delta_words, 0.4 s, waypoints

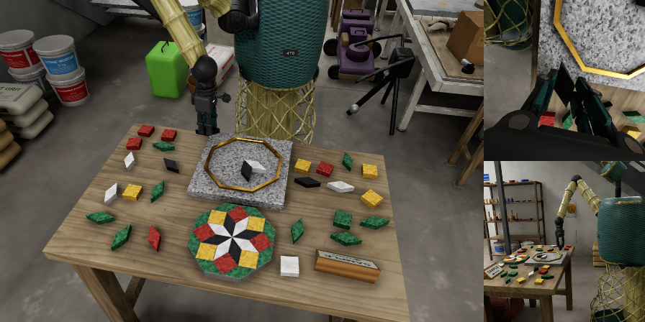R -122 748 969, -2 100 1, -30 0 -95, 34. Base. Camera 852, 0 69 72, 100 -1 0

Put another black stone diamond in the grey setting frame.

R right 142 near 87 ccw 5 close 10 B500500500
